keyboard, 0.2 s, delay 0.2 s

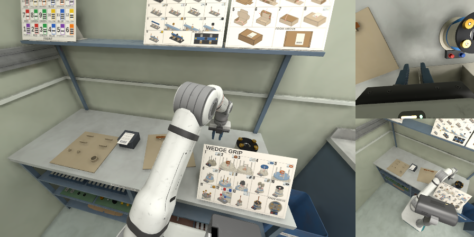R 231 575 605, 2 100 8, 97 0 -22, 28. Base. Head -77 36. Camera 780, 0 59 81, 100 0 0

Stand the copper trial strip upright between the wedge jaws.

B 3 0 0.0
